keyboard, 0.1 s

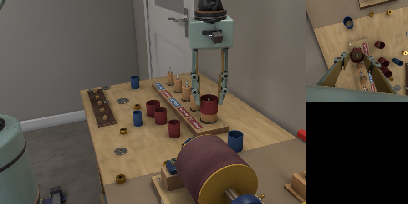R 153 393 899, 0 100 0, -100 0 5, 56. Base. Camera 1300, -3 41 91, 100 6 0

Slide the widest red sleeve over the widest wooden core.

> f7 x2
